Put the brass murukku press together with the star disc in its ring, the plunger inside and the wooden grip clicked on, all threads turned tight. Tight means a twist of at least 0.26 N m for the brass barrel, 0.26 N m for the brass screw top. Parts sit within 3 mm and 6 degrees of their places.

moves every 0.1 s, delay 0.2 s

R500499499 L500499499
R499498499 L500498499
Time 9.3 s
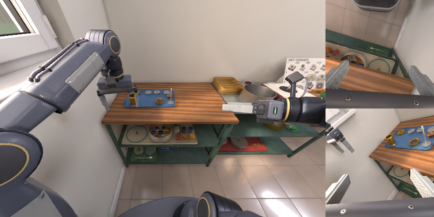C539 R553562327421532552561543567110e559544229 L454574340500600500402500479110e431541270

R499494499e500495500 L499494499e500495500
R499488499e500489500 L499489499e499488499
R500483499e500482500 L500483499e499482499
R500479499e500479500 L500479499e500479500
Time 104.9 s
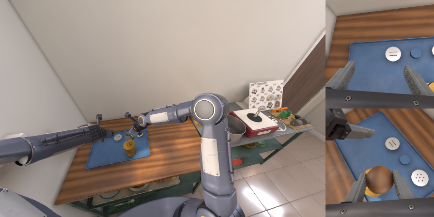C540 R439645354440578517528500596046e531554313 L405644360475576559597521514088e403550266

R500507498
R501508499
R501508499
R501508499
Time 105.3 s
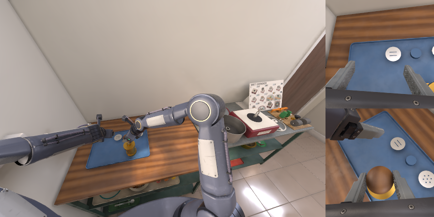C540 R438647353440578517528500596046e529555314 L405644360475576559597521514088e403550266

R501509499
R501510499
R501510499
R502511499
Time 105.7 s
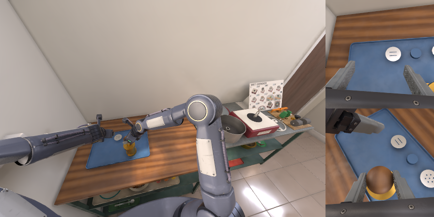C540 R438651353440578517528500596046e528557315 L405644360475576559597521514088e403550266

R501511499
hold
R502506498
R502501498
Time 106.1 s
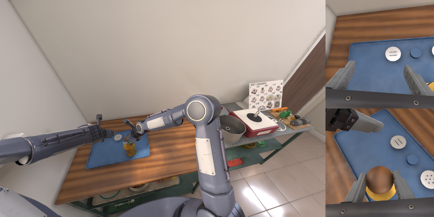C539 R438652354439577518528500596046e528557317 L404644360475576559597521514088e402550267

R501497498
R501494499
R501493499
hold
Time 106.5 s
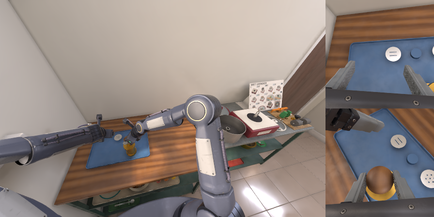C540 R438652353440578517528500596046e528556315 L405644360475577559597521514088e403550266

hold
hold
R501501499
R501504499500500500514
R501501499
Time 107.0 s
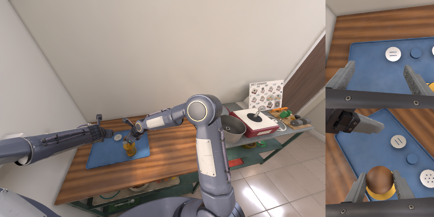C540 R438651353440578517528500596046e528556315 L405644360475576559597521514088e403550266

R502494499
R507486497
R512481495
R514475496
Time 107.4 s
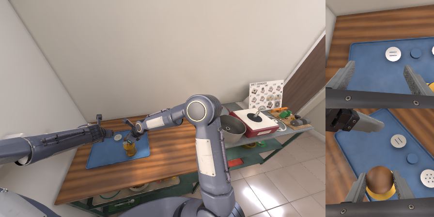C540 R439650353440578517528500596053e530555313 L405644360475576559597521514088e403550266

R513469496
R510459497e519487483
R506452497e518488482
R505452499
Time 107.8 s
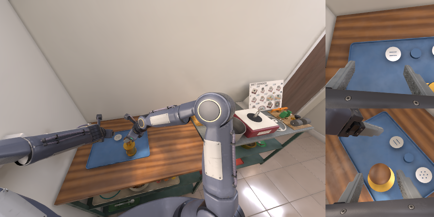C540 R444638351440578517528500596060e537549307 L405644360475576559597521514088e403550266

R504456499
R503466498
R502476498
R501488499
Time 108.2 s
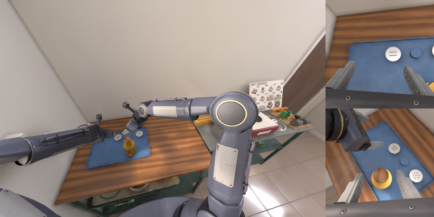C540 R446619351440578518528500596060e542545300 L404644360475576559597521514088e403550266

hold
hold
hold
hold
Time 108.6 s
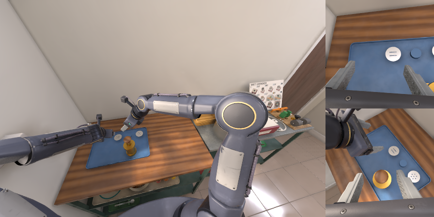C540 R446614351440578517528500596060e543544299 L404644360475576559597521514088e403550266

hold
hold
hold
hold
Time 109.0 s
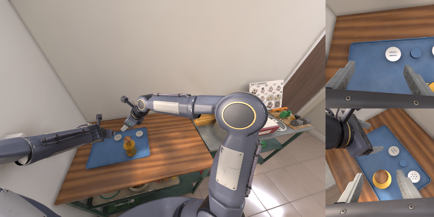C540 R446614351440578517528500596060e543544299 L404644360475576559597521514088e403550266

hold
hold
hold
hold
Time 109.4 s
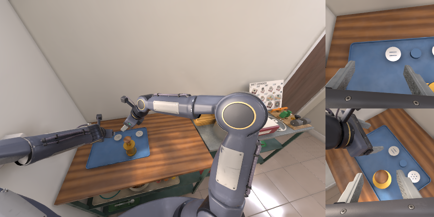C540 R446614351440578517528500596060e543544299 L404644360475576559597521514088e403550266

done
